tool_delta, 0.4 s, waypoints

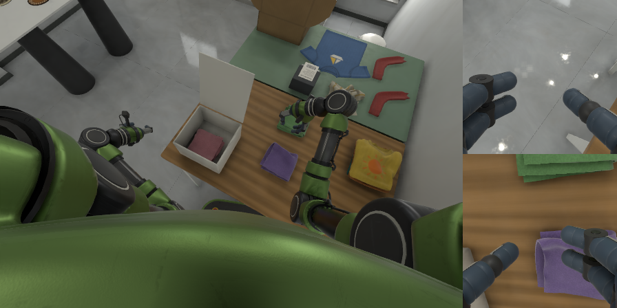R 245 675 388, -13 99 7, 87 15 -46, 37, tips 0 -27 145, 12 26 147, -12 26 147. L -395 686 385, -17 73 66, 98 17 7, 40, tips 0 29 146, 12 -28 146, -12 -28 147. Base. Camera 821, 0 93 36, 100 0 0

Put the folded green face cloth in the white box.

R626591572505501499499t500500500i500500500m500500500 L500500500500500500499t500500500i500500500m500500500 B500500500
